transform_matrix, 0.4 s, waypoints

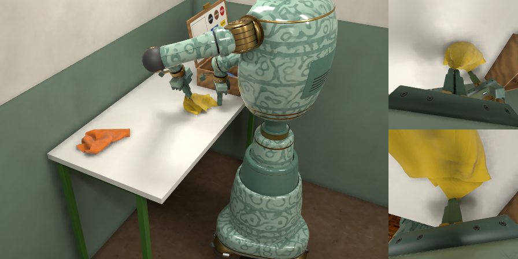R 319 6 13, 0 0 -100, 77 -63 0, 0. L 379 158 104, -13 -35 -93, 20 -93 32, 2. Base. Camera -802 1359 1075, 57 -59 -57, -72 -69 0
right matrix: 0.632 0.775 -0.001 0.319 0.775 -0.632 0.004 0.006 0.003 -0.003 -1.000 0.013; gripper: 0.000
left matrix: 0.971 0.198 -0.134 0.379 0.140 -0.926 -0.352 0.158 -0.194 0.323 -0.926 0.104; gripper: 0.002
base: 0.000 0.000 0.000

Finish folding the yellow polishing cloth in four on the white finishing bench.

right matrix: 0.633 0.774 -0.005 0.318 0.774 -0.633 0.001 0.005 -0.003 -0.005 -1.000 0.009
left matrix: 0.975 0.191 -0.118 0.385 0.146 -0.939 -0.313 0.164 -0.170 0.288 -0.942 0.111; gripper: 0.000
